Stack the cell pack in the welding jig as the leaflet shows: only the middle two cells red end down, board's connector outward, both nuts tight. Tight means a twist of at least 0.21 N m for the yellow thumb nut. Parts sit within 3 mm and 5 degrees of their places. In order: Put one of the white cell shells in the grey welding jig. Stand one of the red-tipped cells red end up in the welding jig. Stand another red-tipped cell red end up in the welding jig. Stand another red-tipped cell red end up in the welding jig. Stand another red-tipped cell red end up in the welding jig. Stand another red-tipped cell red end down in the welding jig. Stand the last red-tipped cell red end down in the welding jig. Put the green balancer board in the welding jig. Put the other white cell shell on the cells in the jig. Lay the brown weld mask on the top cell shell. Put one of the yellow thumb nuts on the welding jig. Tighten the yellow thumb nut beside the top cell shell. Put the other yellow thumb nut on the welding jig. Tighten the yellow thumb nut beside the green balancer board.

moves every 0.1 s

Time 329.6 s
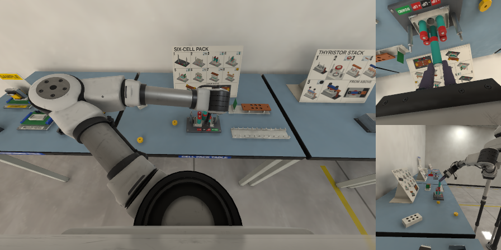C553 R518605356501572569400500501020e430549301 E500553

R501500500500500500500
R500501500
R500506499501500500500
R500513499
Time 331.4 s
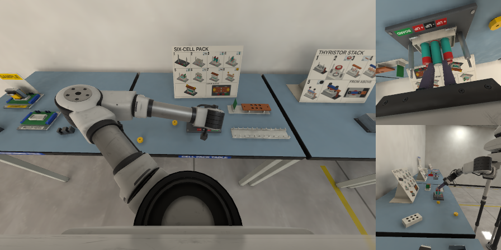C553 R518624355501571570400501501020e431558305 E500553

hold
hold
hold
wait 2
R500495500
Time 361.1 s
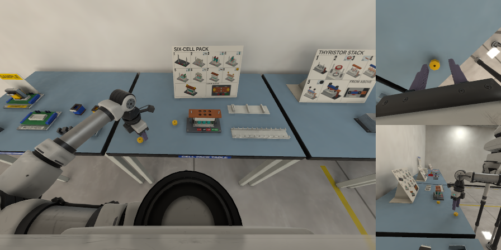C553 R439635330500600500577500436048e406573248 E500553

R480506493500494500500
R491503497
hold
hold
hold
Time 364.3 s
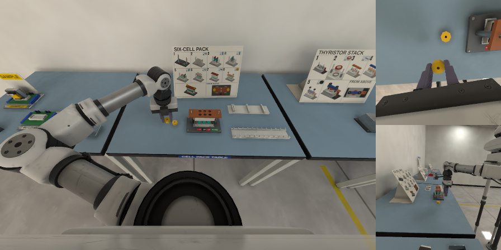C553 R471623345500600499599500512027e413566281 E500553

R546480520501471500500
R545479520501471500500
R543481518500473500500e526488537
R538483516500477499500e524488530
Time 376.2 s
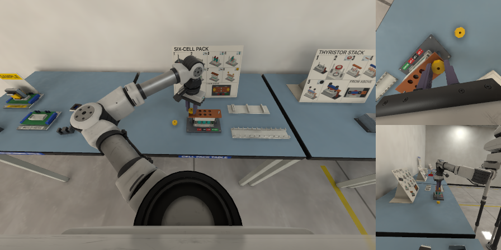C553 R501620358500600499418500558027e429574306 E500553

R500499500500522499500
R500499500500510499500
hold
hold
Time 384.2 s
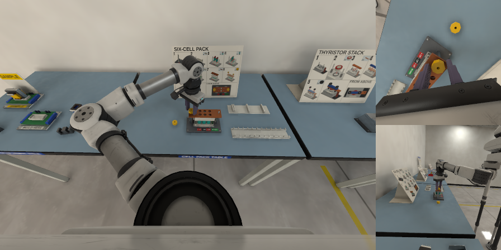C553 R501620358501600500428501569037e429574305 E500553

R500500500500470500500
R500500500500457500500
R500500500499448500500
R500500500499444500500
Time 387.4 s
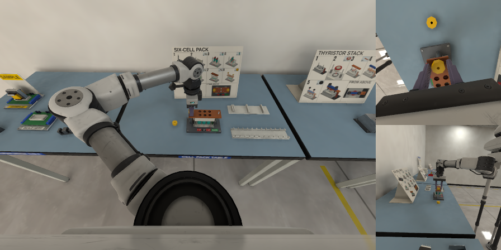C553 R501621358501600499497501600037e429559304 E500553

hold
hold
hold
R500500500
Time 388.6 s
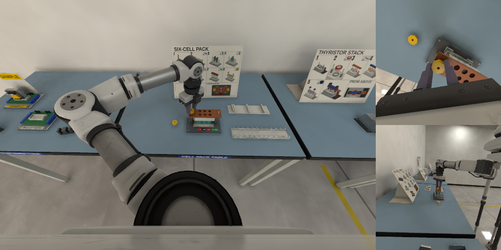C553 R501620358500600499575501566027e429563304 E500553

R500500500501557500500
R500500500501557500500
R500500500501557499500e499509500
R500500499501558499500
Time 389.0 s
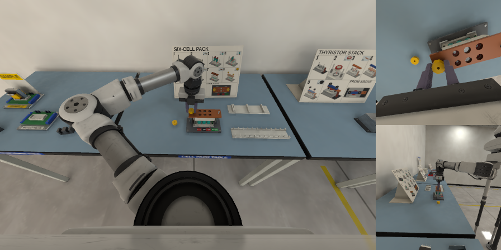C553 R501620358500600499599500489027e429566305 E500553

R500500499500558500500
R500500499500557500500
R500500500500557500500e500509501
R499499500500557500500
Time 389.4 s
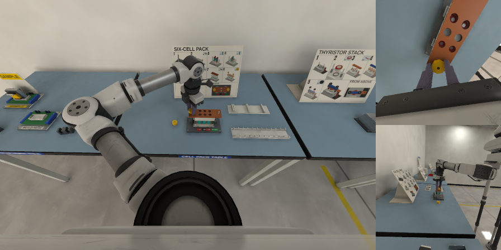C553 R501620358500600499550499413027e429568305 E500553

R499499500500557500500
R499499500500557500500
R500499500500557500500
R500499500500558500500
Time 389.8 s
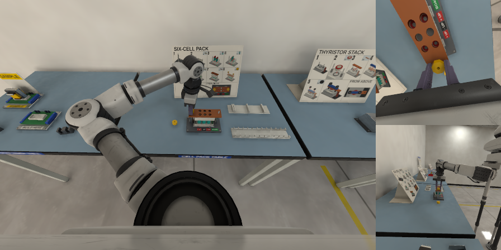C553 R501620358500600499470499405027e429570305 E500553

R499499500501558500500
R499499500501557500500e500506500
R499499500500557500500
R500499500500557500500
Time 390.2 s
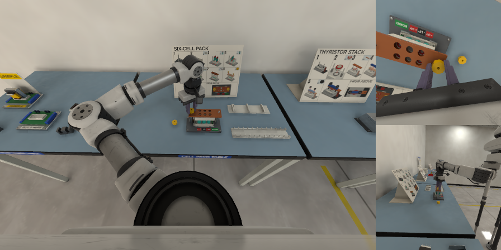C553 R501620358500600499409500458027e429572305 E500553

R500499500500557499500
R500499500500557499500
R500499500500556499500
R500499500500548499500
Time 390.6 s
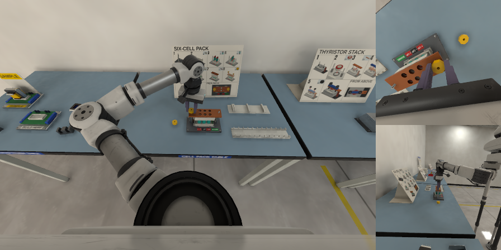C553 R501620358500600499407500538027e429573306 E500553

R500499500500538499510
R500499500500523499500
hold
R500499500500502500500
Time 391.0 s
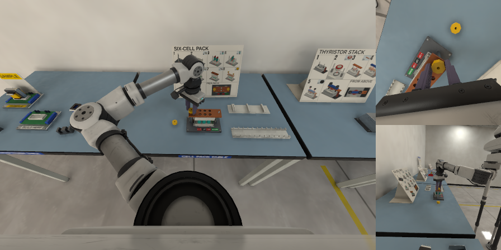C553 R501620358500600499427501569037e429574306 E500553

hold
hold
hold
hold
R500500500500486499500e499503500
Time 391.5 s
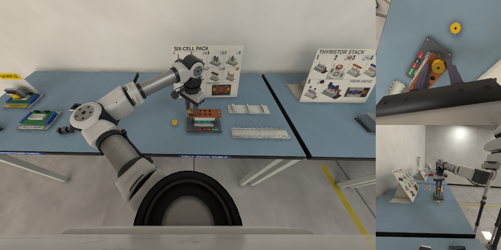C553 R501619358500600499428501569037e429573306 E500553

R500500500500471499500
R500500500500457500500
R500500500500448500500
R500500500500444500500
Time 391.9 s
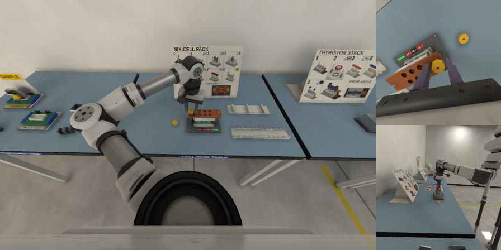C553 R501620358501600500402501519037e429574305 E500553

R500500500499443500500
R500500500499442500500e501499501
R500500500500442500500
R500500500500443500500
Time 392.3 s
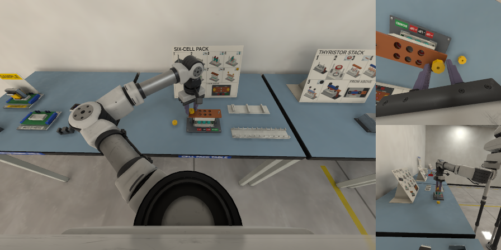C553 R501620358500600499420500440037e429573305 E500553

R500499500500443500500
R500500500500443500500
R500500500500443500500
R500500500500442500500
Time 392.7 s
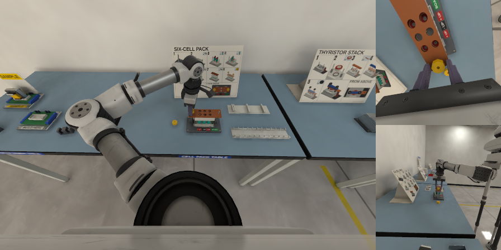C553 R501620358500600499490499401037e429570305 E500553

R500500500500442500500e499498499
R500500500500443499500
R500500500500443499500
R500500500500443500500
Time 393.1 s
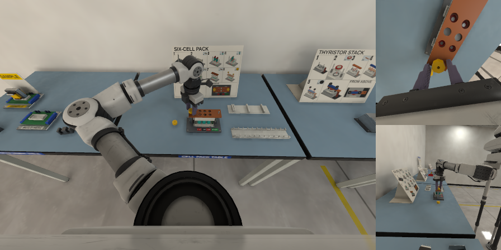C553 R501620358501600499567499426037e428568305 E500553

R500500500500443500500
R500500500500442500500
R500500500500442500500
R500500500499443500500e500496500
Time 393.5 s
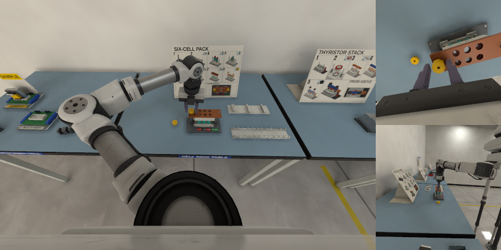C553 R501620358500600500600500500037e428565304 E500553

R500500500500443500500
R500500500500443500500
R500500500500443500500
R500500500500442500500
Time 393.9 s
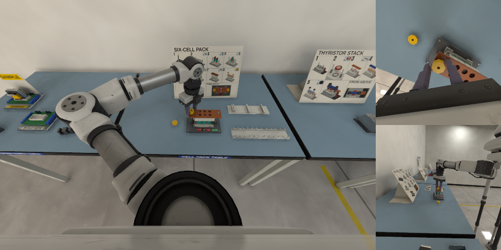C553 R501621358500600500568500574037e429563304 E500553

R500500500500444500500
R500499500500452500500
R500500500500463500500
R500500500500478500500
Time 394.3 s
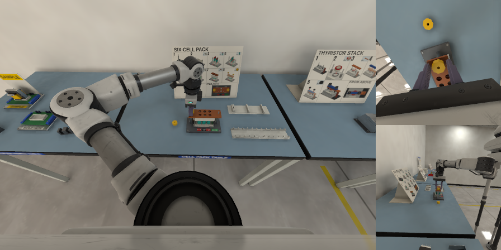C553 R501621358500600500510500599037e429559304 E500553

hold
hold
R500500500500501500463
hold
hold
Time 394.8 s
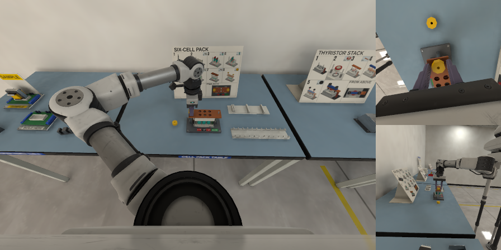C553 R501621358500600500498500600037e429558304 E500553

hold
hold
hold
R500500500500502500500
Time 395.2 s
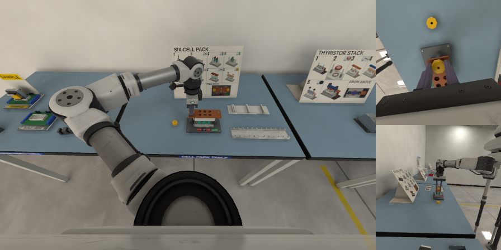C553 R501621358500600500498500600027e429559304 E500553

R500500500500513500500
R500500500500526500500
R500500500500539500500e499511501
R500500500500548500500
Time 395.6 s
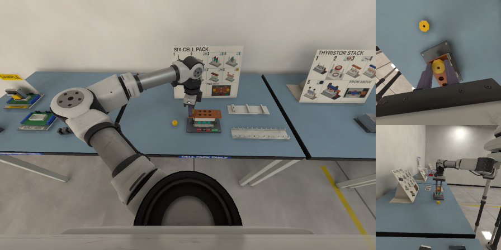C553 R501620358500600500531500595027e429560304 E500553

R500500500500552500500
R500500500500553500500
R500500500500553500500
R500500500500553500500
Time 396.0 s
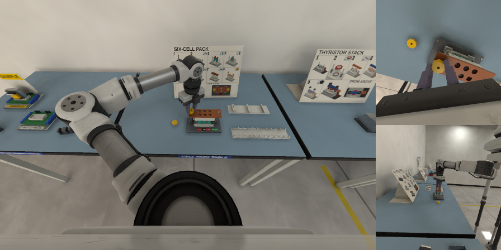C553 R501620358501600500588500547027e428563304 E500553

R500500499500553500500
R500500499500554500500e499511501
R500500499500554500500
R500500499500553500500
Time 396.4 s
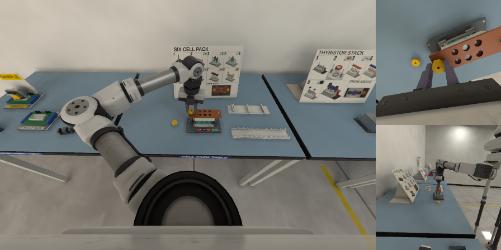C553 R501620358501600499598499481027e428567305 E500553

R500500500500553500500
R500500500501554500500
R499500500501554500500
R499500500501553500500
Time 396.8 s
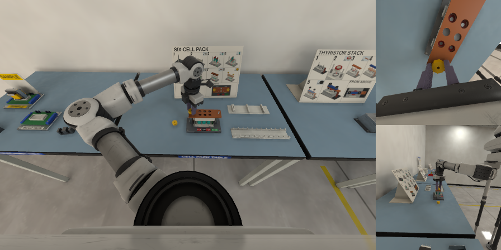C553 R501621358501600499549499413027e428569305 E500553

R499500500501553500500e501508501
R500500500501553500500
R500500500501553500500
R499500500501553500500
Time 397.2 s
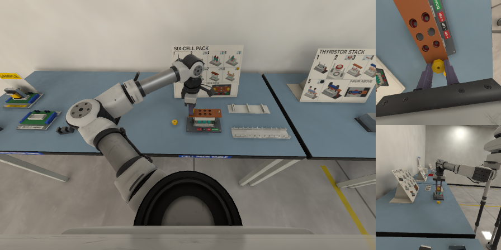C553 R501619358500600499474499403027e429570305 E500553

R499500500501553500500
R499500500501553500500
R500500500501554499500
R500500500501554499500
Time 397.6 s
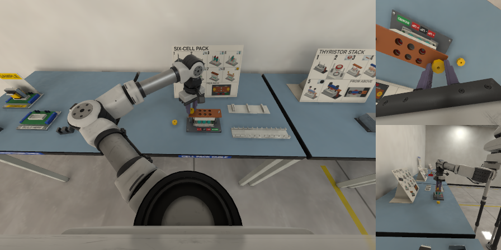C553 R501620358500600499414499449027e429572306 E500553

R500500500501554499500
R500500500501552499500e500507500
R500500500500545499500
R500500500500536499500
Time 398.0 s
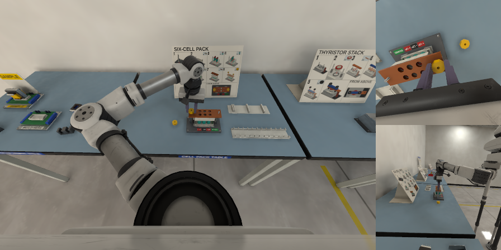C553 R501620358500600499401500517027e429574306 E500553

R500500500500522499500
hold
hold
hold
R500500500500503500513
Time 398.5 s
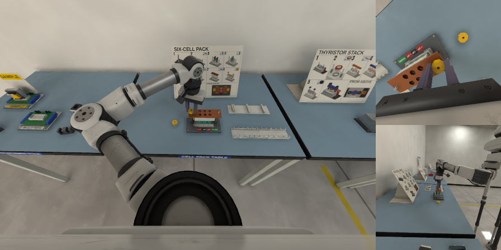C553 R501620358500600500406500534027e429574306 E500553

hold
R500501500
hold
hold
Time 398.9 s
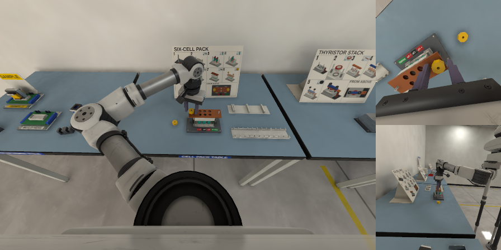C553 R501621358500600500407500536040e429575305 E500553

hold
hold
hold
R500493500
R498485500500498500500
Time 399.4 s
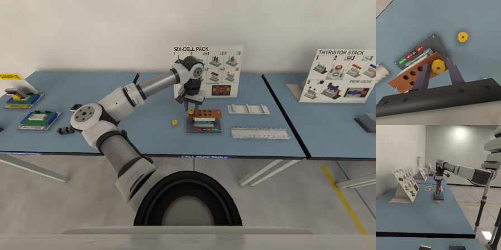C553 R501620358500600500407500536040e429574305 E500553

R489477500500490500500e494477492
R478476500500479500508e489470484
R466487500500464500500
R458506500500453500500
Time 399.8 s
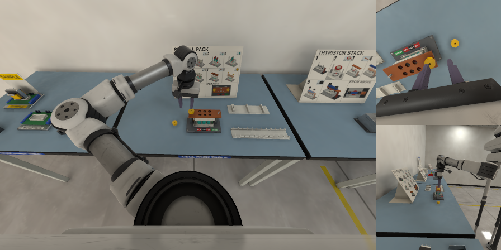C553 R493612358500600500400500507045e425565300 E500553

R459525500500448500500
R466539500500448500500
R478546499500451500500
R489545500500456500500
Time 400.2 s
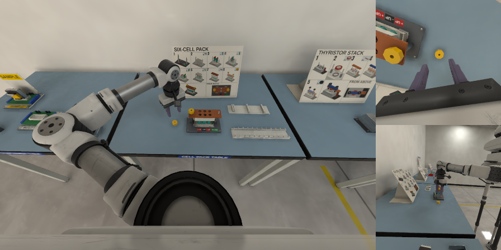C553 R478626358500600500422500438048e418570291 E500553

R496534500501468500500
R499521500501480500500
R500510499500490500500
R500503500
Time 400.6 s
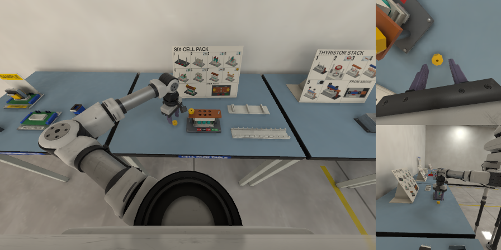C553 R477636358500600500447500415048e418575290 E500553

hold
hold
R501504500
R502508501
